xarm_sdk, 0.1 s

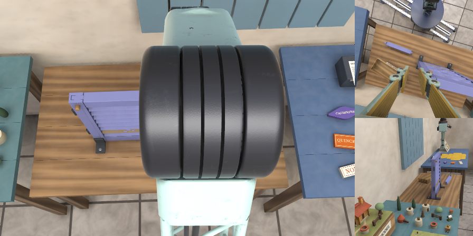R 659 -139 462, 0 0 -100, 5 100 0, 32. Camera 215 -14 1428, 36 -8 -93, -22 -98 0
arm.set_servo_cartesian([659.3, -138.9, 461.8, -179.9, 0.0, 176.9])
arm.set_gripper_position(154)

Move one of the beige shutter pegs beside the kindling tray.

arm.set_servo_cartesian([655.8, -90.9, 451.8, -179.9, 0.0, 172.4])
